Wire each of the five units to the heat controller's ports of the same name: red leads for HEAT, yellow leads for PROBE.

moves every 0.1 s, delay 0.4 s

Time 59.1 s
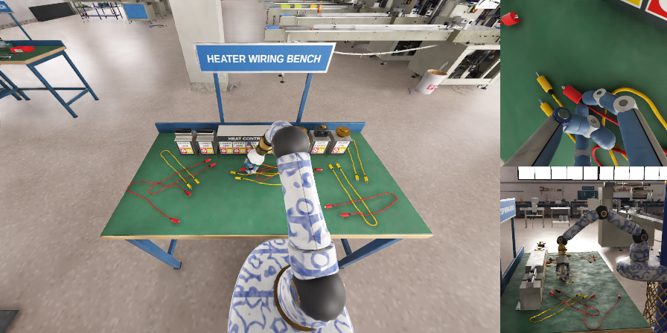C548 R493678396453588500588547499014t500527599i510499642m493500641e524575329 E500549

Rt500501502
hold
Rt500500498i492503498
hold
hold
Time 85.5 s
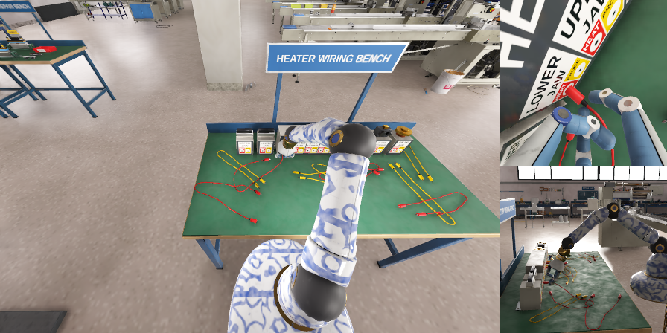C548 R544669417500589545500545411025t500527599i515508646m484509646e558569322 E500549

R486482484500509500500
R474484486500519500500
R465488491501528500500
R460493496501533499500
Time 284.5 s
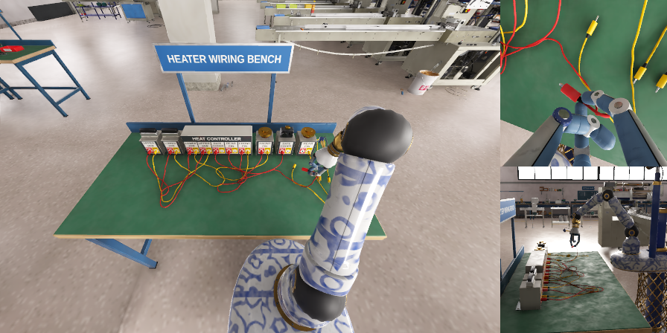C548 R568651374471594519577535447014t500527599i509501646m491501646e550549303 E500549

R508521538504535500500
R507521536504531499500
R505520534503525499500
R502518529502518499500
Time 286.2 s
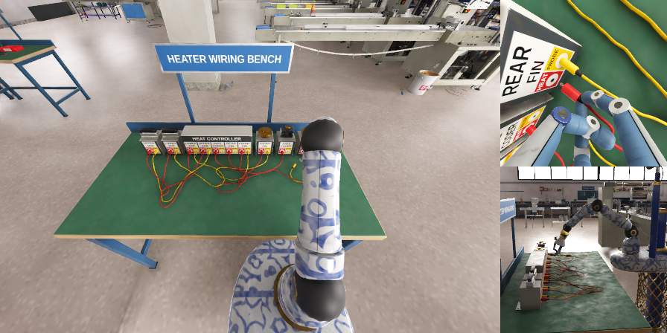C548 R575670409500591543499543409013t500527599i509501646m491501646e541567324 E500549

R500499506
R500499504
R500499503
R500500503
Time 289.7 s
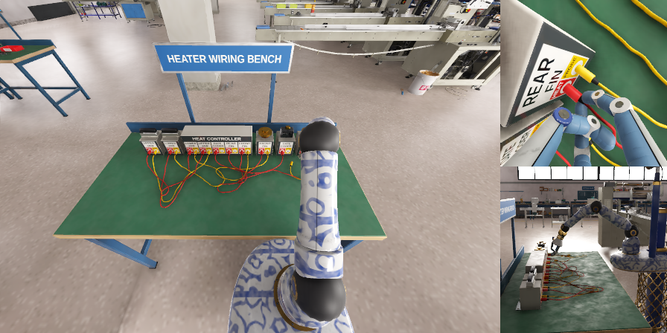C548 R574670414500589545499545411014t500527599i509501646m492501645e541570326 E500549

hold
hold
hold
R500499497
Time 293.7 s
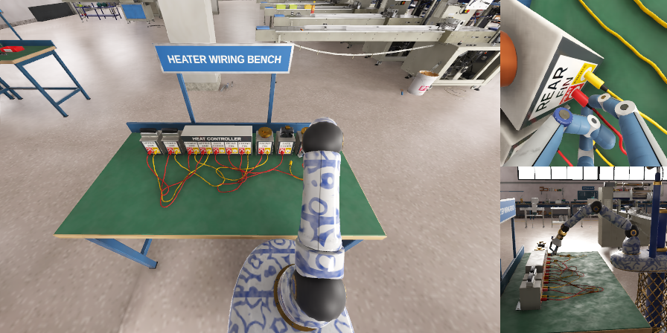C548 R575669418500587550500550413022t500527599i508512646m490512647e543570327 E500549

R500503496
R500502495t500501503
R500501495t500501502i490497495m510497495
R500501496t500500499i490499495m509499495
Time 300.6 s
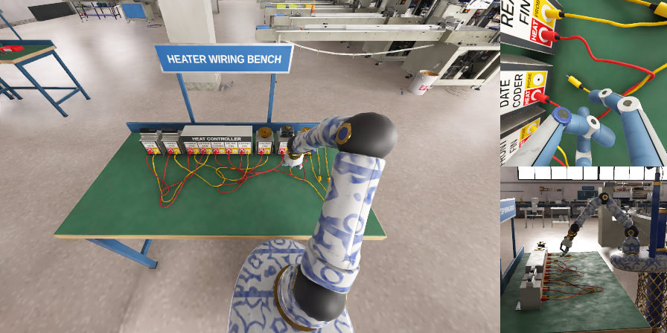C548 R553666397513588545475547415026t500529602i515508646m485509646e555556311 E500549

hold
R501502504
R502505508500501499500
R502510511500502499500
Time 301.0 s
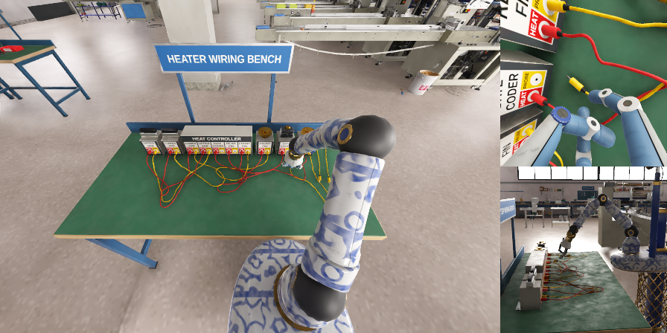C548 R553668398512588545476547415026t500529602i515508646m485509646e556557312 E500549

R502514512501503500500
R502516509501502500500
R501515505
R500511502
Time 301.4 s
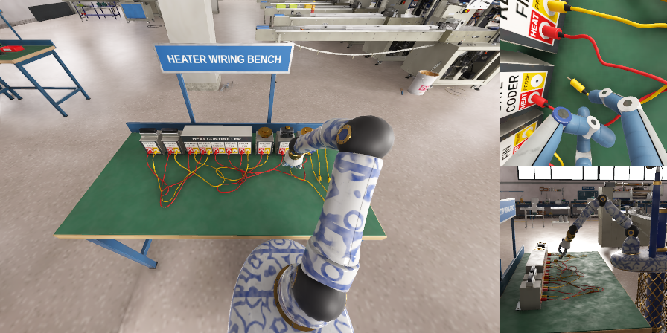C548 R553670400513588545476547415026t500529602i515508646m485509646e555559315 E500549

R500507500
Ri500502501m499502502
Ri501505502m499504503
Ri501508503m500507503
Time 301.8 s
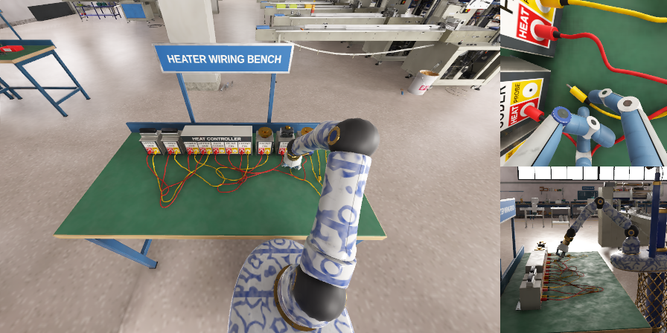C548 R554676404514588545474547416025t500529602i515508646m485508646e554563319 E500549

Ri501510503m500509503
Ri491502500m509501500
Ri486495493m514495493
Rt500500499i487495493m512495493
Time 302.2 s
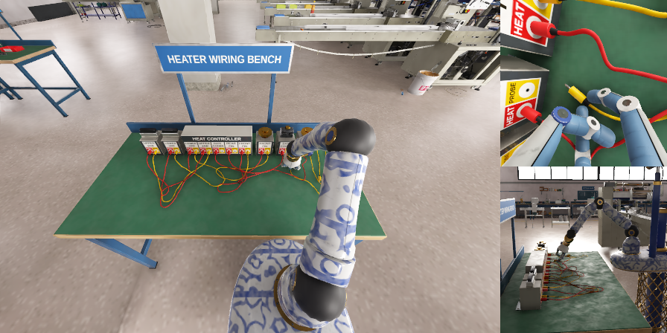C548 R554677404514588545474548416023t500529602i515506646m486506646e553563319 E500549

Ri495498496m506498496
Ri496502499m506501498
Rt500500501i496503499m507501497
Ri495502499m507500497
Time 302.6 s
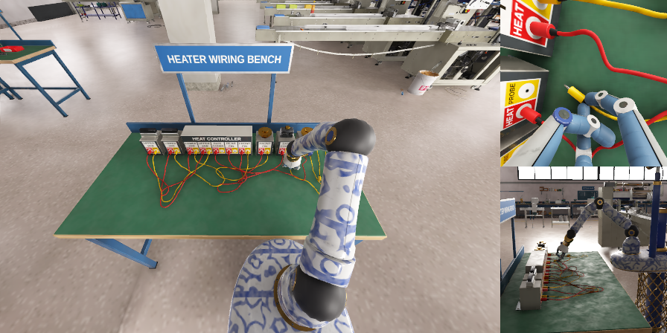C548 R554677404514588545474547416015t500529602i509503644m492503644e553564319 E500549

Rt500499498
hold
hold
hold
hold
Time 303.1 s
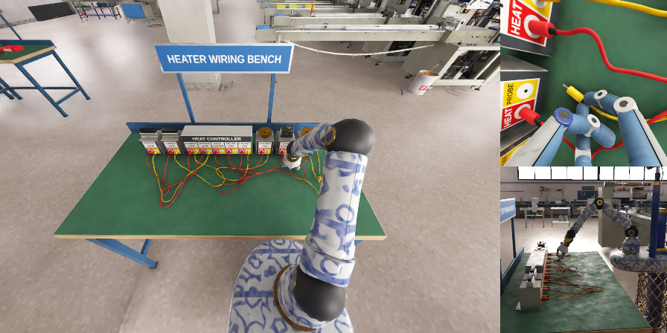C548 R554677404514588545474547416015t500528600i510503644m492503643e553564319 E500549

R499495499
R498488497
R495478494
R490471492t500501502i493499497m508498496
R478469490500499500500i491498496m509498495
R466471488499497500500t500500499i490497495m510497494
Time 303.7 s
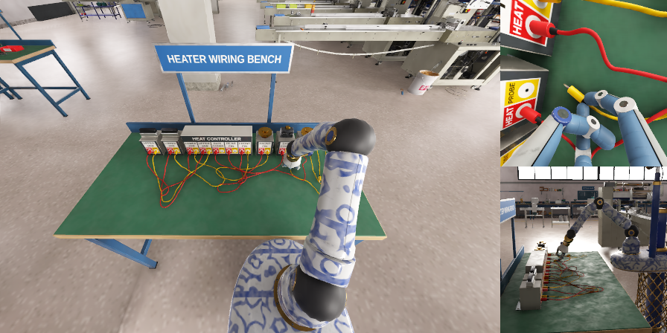C548 R554675403514588545474547416015t500528600i510505644m493503643e554562318 E500549

R456478488499496500500i489497494m510497494
R451485489500496500500i488497494m510497494
R449492490500496500500i488497493
R448495492500495500500
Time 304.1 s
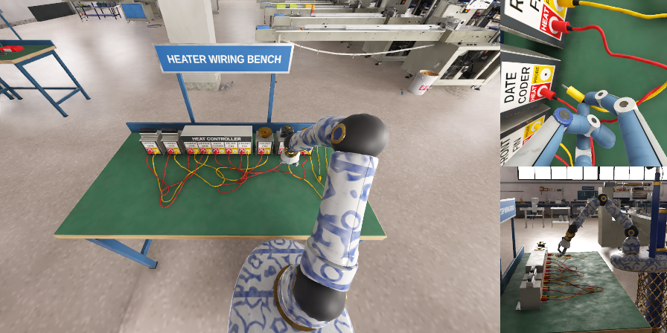C548 R545663399514588545476547415015t500528601i510504644m493503643e551555311 E500549

R448497495499495501500
R447497498499495501500
R447499500500494500500
R447500503500494500500e483510512
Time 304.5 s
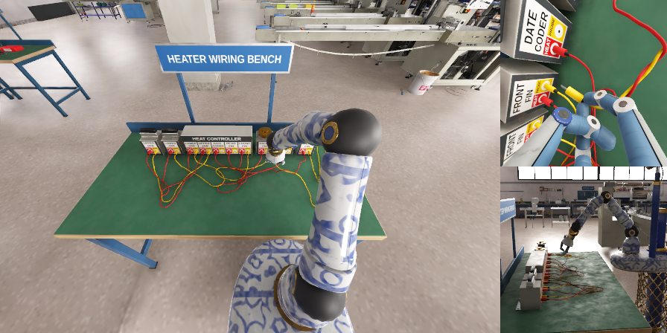C548 R524659395511588546481548414013t500528599i509503644m493502642e542551309 E500549

R447501506500495501500e483513514
R448502508500495501500e481515515
R448503508501495500500e478517516
R451506510501496500500e477520516
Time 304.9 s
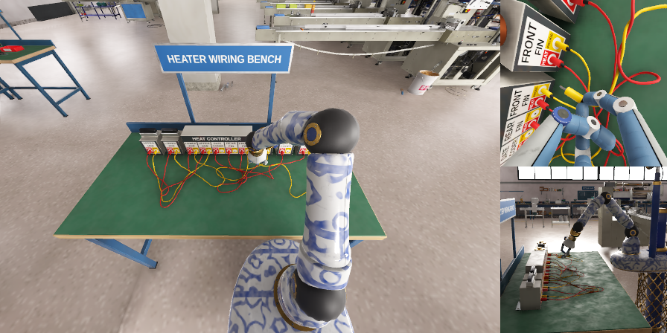C548 R502658395507588546488547412013t500528599i509502644m493502642e535554312 E500549

R464514514500497501500
R480522517500497501500
R493522520
R498517520501499500500
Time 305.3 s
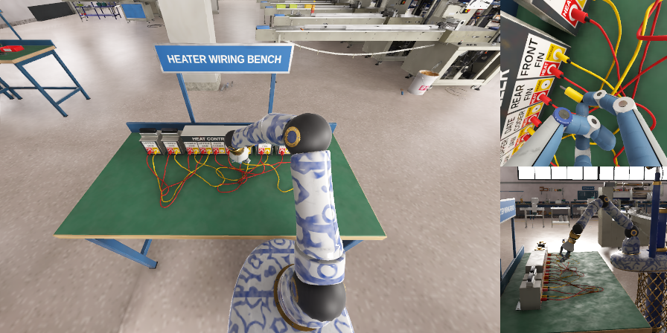C548 R481660398504588547493547412013t500528599i509502644m493502642e526561319 E500549

R500511516501499500500
R501507511
R501503506
hold
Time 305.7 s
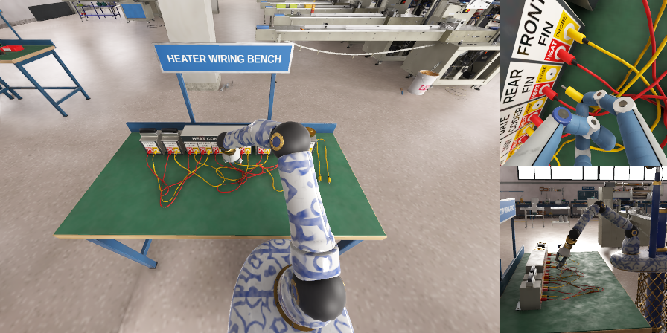C548 R475668406503589546495546412013t500528599i509502644m493502642e522571326 E500549

hold
hold
R500499501
R499498503499501500500
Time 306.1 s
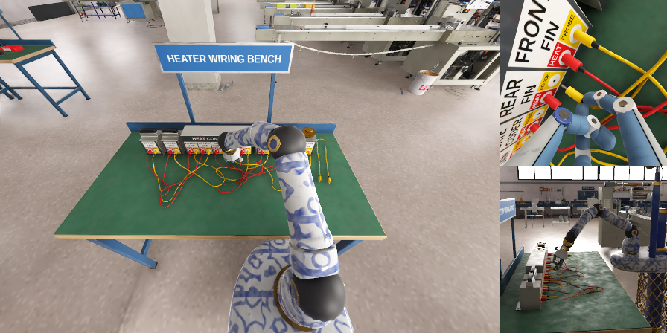C548 R475670409502588547496547412013t500528599i509502644m493502642e522574328 E500549

R498498505497502500500
R498498507496503500500
R499498508497502500500
R500499507498501500500
R500499506
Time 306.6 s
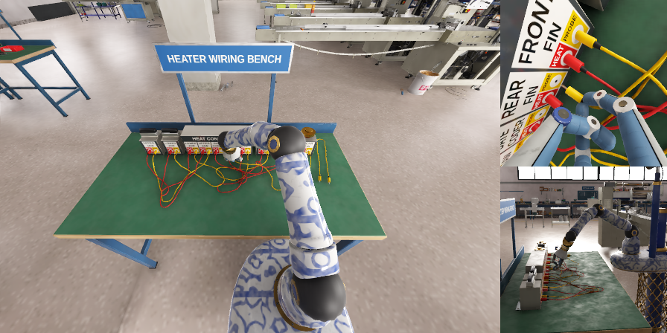C548 R475669410503589545495545411013t500528599i509502644m493502642e521575329 E500549

R500500504
R500500503
hold
hold
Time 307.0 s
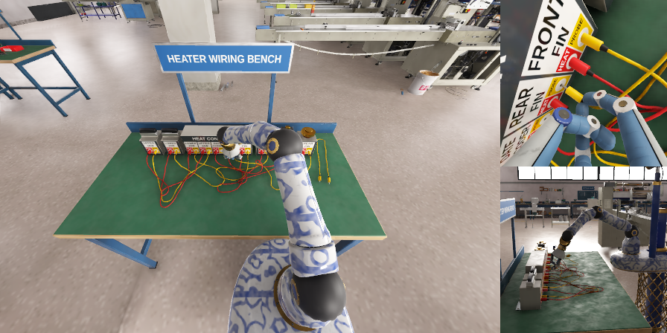C548 R475669413504591542493542410013t500527599i509502644m493502642e521579331 E500549

hold
R500499504501498500500
R500499507502497500500
R500498509503496500500
R500498509502497500500
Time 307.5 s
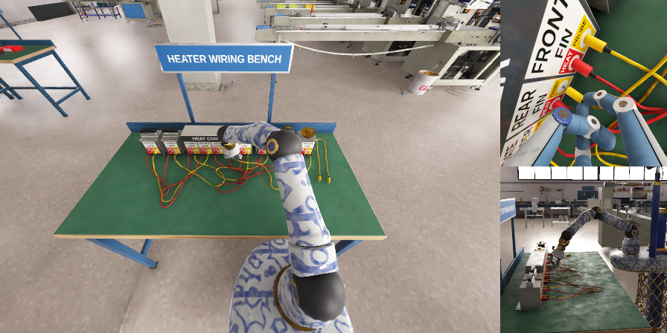C548 R475669414504591542493542410013t500528599i509503644m493502642e521579331 E500549

R500497510502497500500
R501497511
R501497512t500500499i490493493m511492493
R500498510
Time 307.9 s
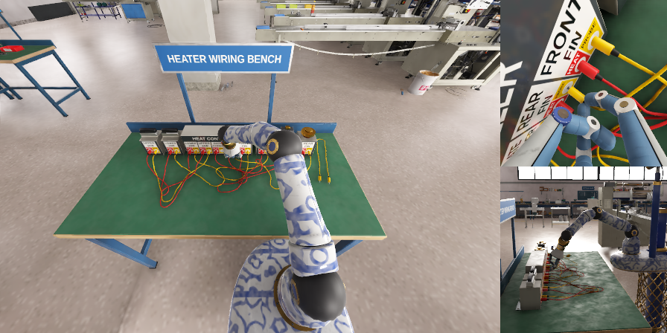C548 R475668417502590544497544410015t500528599i509506644m493505643e522580332 E500549

R500498509i489490493
R501498509t500500501m509488492
Ri488490493m510490493
R501499508
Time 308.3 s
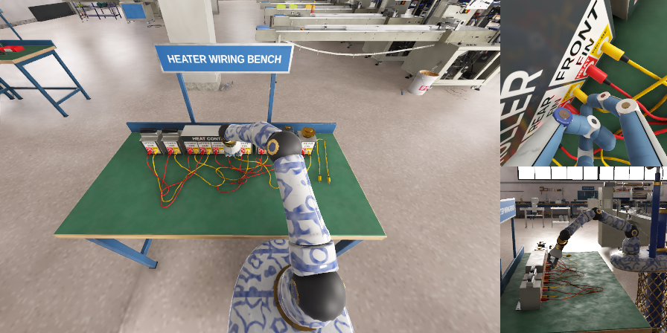C548 R475667419501589545499545411019t500528598i510510645m494509644e522581333 E500549

hold
hold
R501502504
R501503500
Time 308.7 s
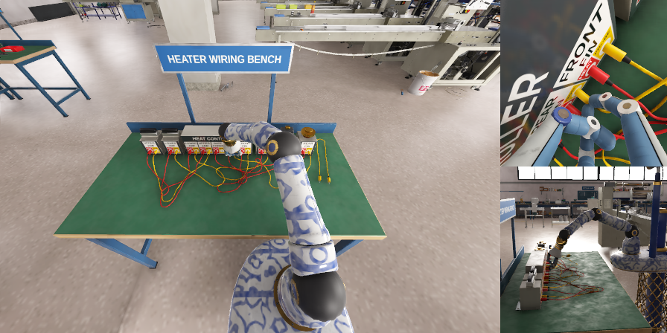C548 R475667420501590544499544410021t500528599i509512645m494512644e521582333 E500549

R501504497
R501504495
R501504495
R501503495i489496494
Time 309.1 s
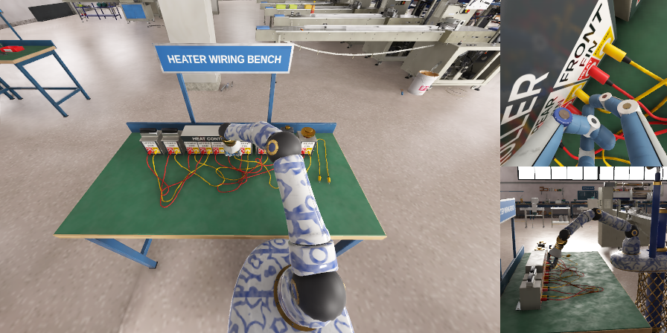C548 R475667419501589545499545411019t500528599i509510645m493509644e522581332 E500549

R500502496i490499495m511498494
R500501498t500500501m511501495
Rt500500502
Ri490500495
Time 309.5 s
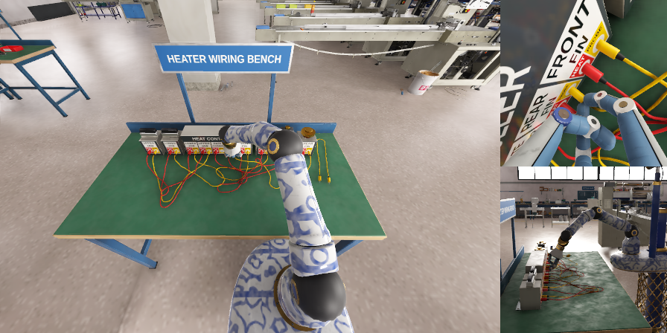C548 R475669416501589546499546411013t500528599i508502643m493502643e522579331 E500549

Ri506503500m494504500
Rt500500498
Ri506504500m494503500
Ri506504500m493503500
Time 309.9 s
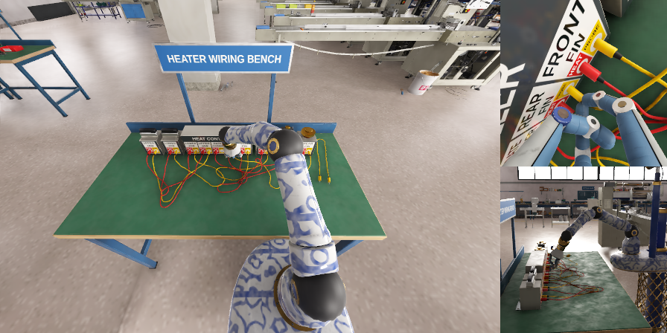C548 R475669416501589546499546411012t500528601i508502643m493501643e522579331 E500549

Ri505504502m494504502
Ri503503503m497504503
Rt500500501i499502503m500502503
Ri499501502m501501502
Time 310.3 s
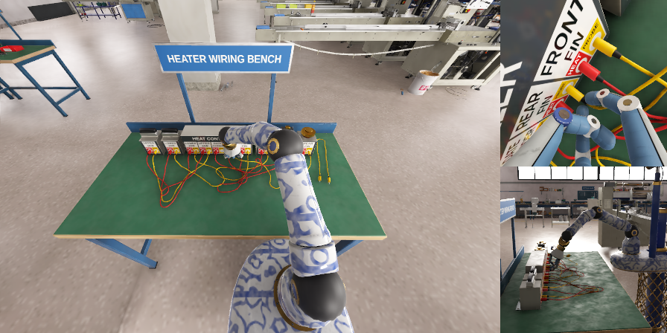C548 R475669416501589545499545411021t500528599i513505642m488505642e522579331 E500549

Rt500500502i499500502m501501502
Rt500500502
Rt500501503
Rt500501502
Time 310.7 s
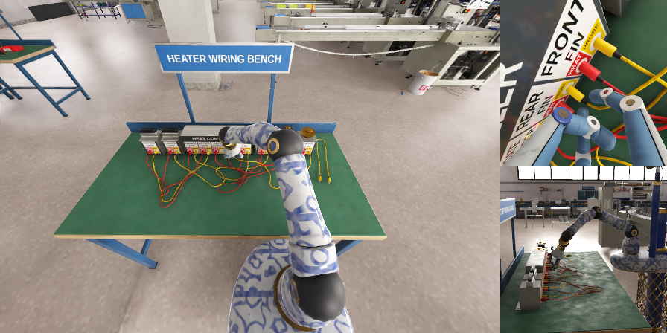C548 R475669416501589546499546411025t500528600i515508646m485508645e522579331 E500549

hold
R500499499
R500494495
R502488490500501500500
R513484485500505500500
R525483482499511500500
R539485483499521500500
R548490485498528500500
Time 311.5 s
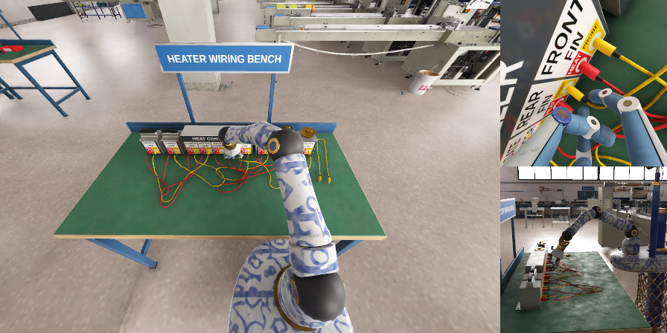C548 R475667414501589546499546411026t500529603i515508647m485509647e522576329 E500549

R551494488498534501500
R550497490498537501500
R548498492498539501500
R545499493498540501500
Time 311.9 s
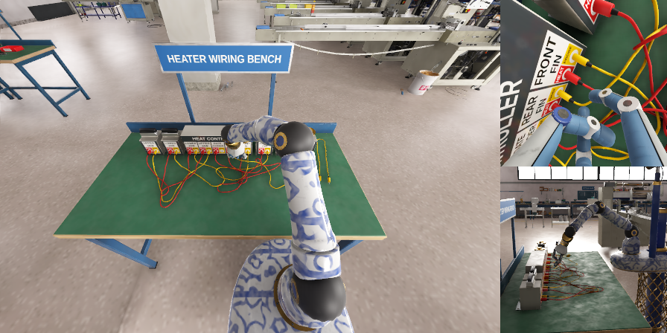C548 R487661408510589544480545413026t500529603i515508647m485509647e526566323 E500549

R544499494498541501500
R543500494499541501500e507512511
R542500495499541501500
R541500495500541502500
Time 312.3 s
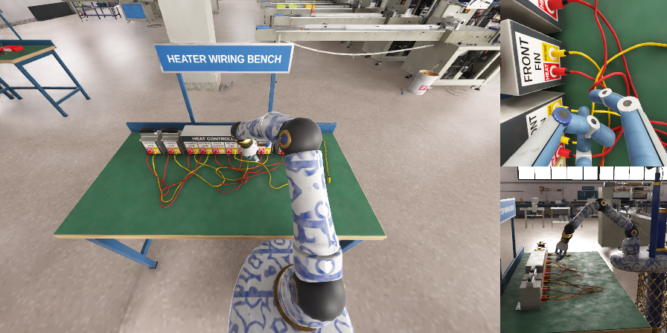C548 R508660403528591531438542434026t500529603i515508647m485509647e527565323 E500549

R541500495500541502500
R541500495500541502500
R541500495500541502500
R541500494501540502500
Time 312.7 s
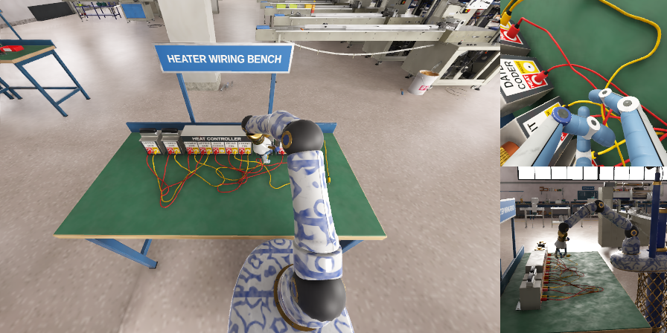C548 R525660400538592509410539479026t500529603i515508647m485509647e531570326 E500549

R543500494501540501500
R544500494501540501500
R545501494502539501500
R547501493502539501500
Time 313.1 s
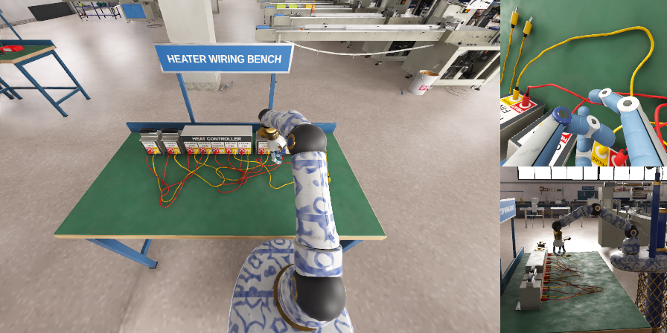C548 R542661398533594487413535533026t500529603i515508647m485509647e537576330 E500549

R549501492502537501500
R550502492502535501500
R549504491502531500500
R546507490502525500500
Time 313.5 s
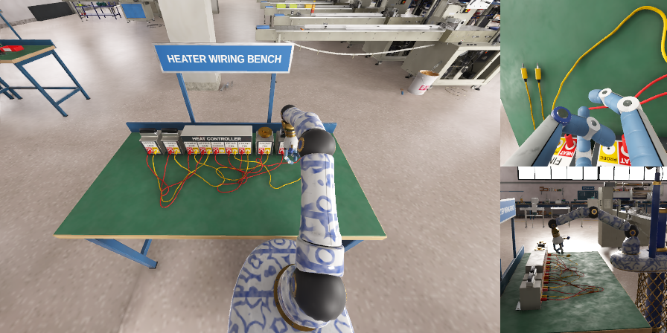C548 R560661395520594474444533576026t500529603i515508647m485509647e548582332 E500549

R537510490501518500500
R528512490501512500500
R515512492501506500500
R506512494500502500500
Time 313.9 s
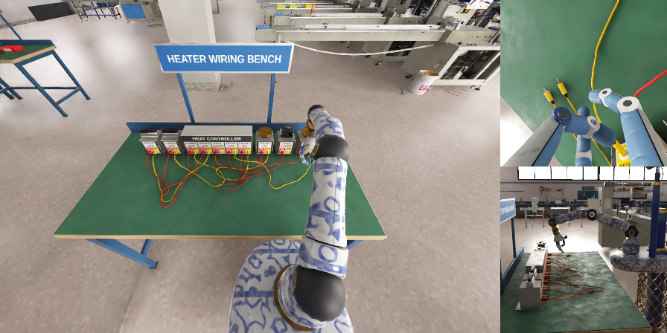C548 R580662391504595470486530594026t500529603i515508647m485509647e560587332 E500549

R500507497
R500503499
hold
hold
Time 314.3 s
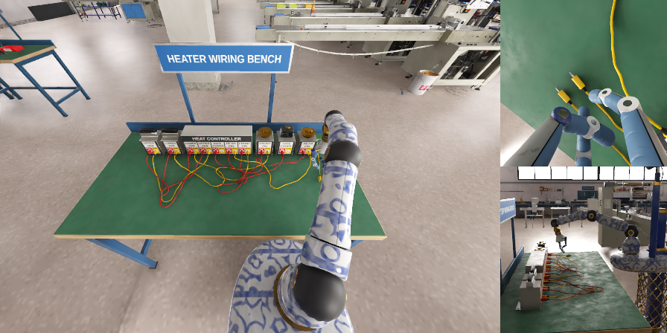C548 R590667387499596471501529596026t500529603i515508647m485509647e565589331 E500549

R501502499
R502506497500501500500
R502512495501502499500
R502516495501503499500
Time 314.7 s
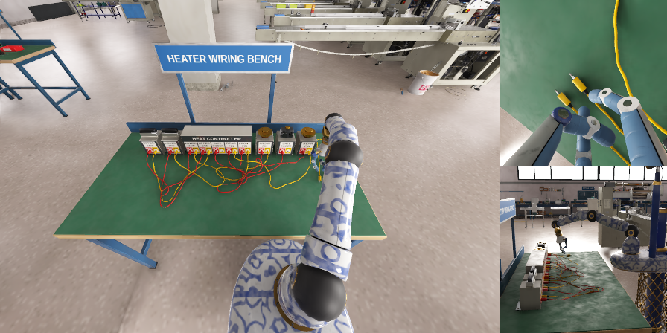C548 R590668387499596470501530596026t500529603i515508647m485509647e565589331 E500549

R502516497
R501514499
R500510500
R500506500
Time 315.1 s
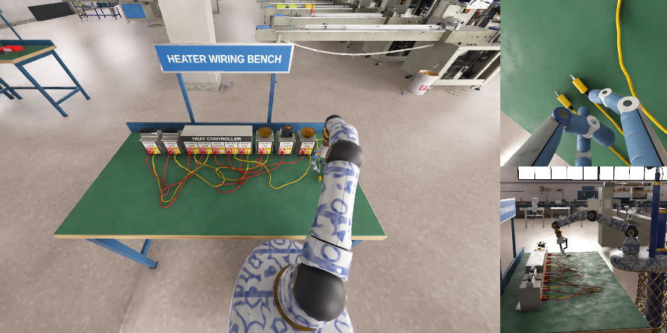C548 R591672385500596471503529596026t500529603i515508647m485509647e566588330 E500549

Ri500502500
R500504499i500504501
Ri500506502m499503502
Ri501508502m498505502
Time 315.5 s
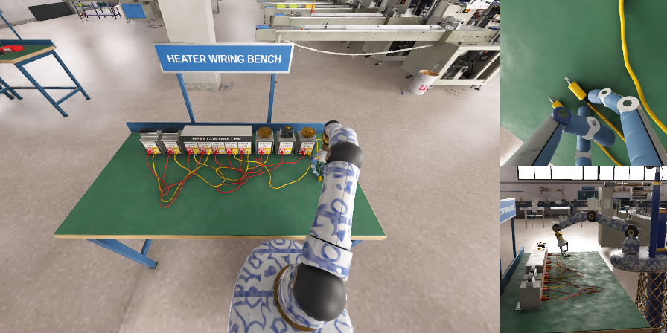C548 R591677385499596471504529596025t500529603i515507646m485508646e566590331 E500549

Ri492500500m507498500
Ri487494493m513494493
hold
Ri495497496m506497496
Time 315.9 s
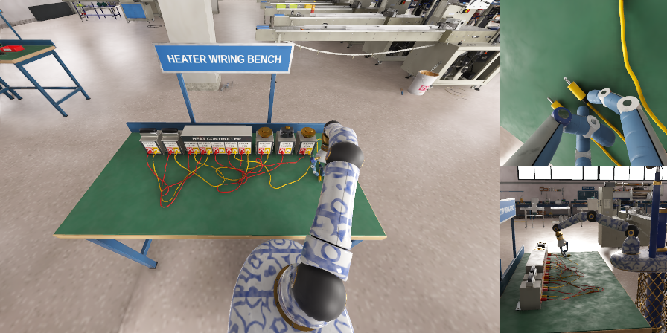C548 R591677385499596472504528596024t500529603i514507646m486507646e566590331 E500549

Ri494500497m505501498
Ri493499497m505501498
Rm506500498
Ri493497496
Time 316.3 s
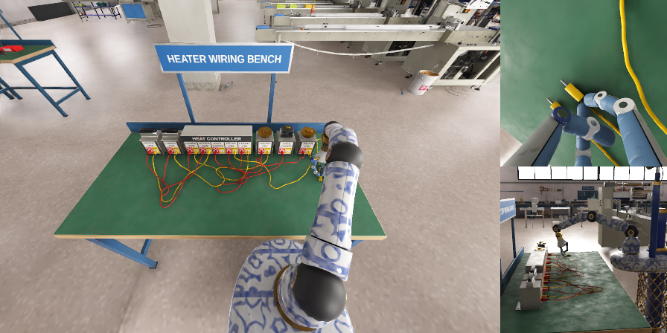C548 R591678385499596471504529596015t500529603i508503643m492503643e566590331 E500549

Ri492497495m506499497
Rt500499497
hold
hold
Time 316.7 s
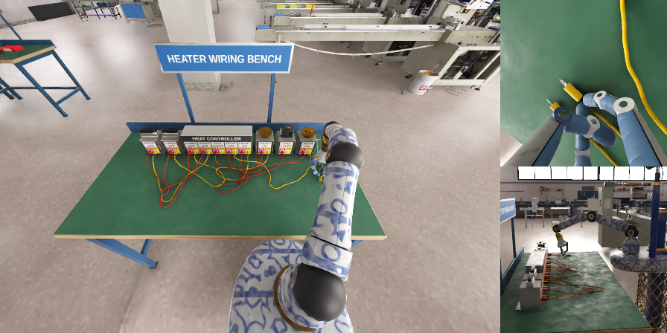C548 R591678385499596471504529596015t500529603i508503643m491503643e566590331 E500549

hold
Ri489496495m511497496
Ri487495492m513495492
Rt500500501
